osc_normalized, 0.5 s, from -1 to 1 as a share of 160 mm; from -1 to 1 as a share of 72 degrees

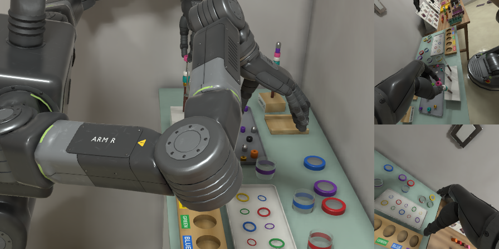R 471 -98 1055, 0 0 -100, 100 0 0, 96, tips 15 -12 123, 21 106 124, 4 106 125, -13 107 122, -28 104 102. L 369 407 968, -16 -7 -98, -42 91 0, 4, tips 15 -34 124, 15 -62 126, 7 -44 71, -10 -41 63, -21 -39 57. Base. Camera 235 -1071 1584, 8 87 -48, 100 -7 4

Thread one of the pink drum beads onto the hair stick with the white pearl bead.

[0.000, 0.000, 0.000, 0.000, 0.000, 0.000, -1.00, 0.000, 0.000, 0.000, 0.000, 0.000, 0.000, 0.000, 0.000, 0.000, 0.000, 0.000, 0.000, 0.000, 0.000, 0.000, -0.002, -0.001, -0.165, -0.001, -0.005, 0.000, 0.98, 0.000, 0.010, 0.005, 0.000, -0.007, 0.002, 0.001, 0.000, -0.006, 0.000, 0.000, 0.000, -0.001, 0.000, -0.006, 0.000, 0.000, 0.000]
